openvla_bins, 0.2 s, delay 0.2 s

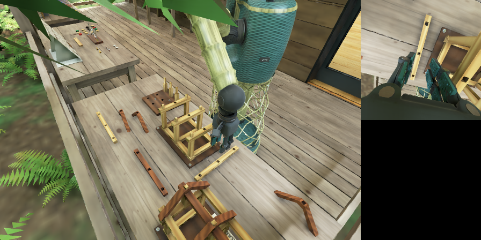R 162 95 771, 0 72 70, -60 -56 57, 38. Base. Camera 743, 0 -72 -69

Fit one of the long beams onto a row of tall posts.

129 146 144 127 127 128 87 128 128 128
